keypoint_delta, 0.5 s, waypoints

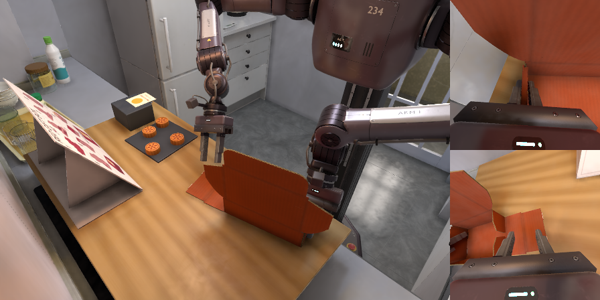R -45 544 623, -9 76 -64, -78 34 52, 44. L 193 596 412, -23 83 -51, -85 9 53, 13. Camera 711, 0 64 77, 100 1 0

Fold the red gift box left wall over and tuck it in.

R501499501500500500500500500 L499509506508494484501492490
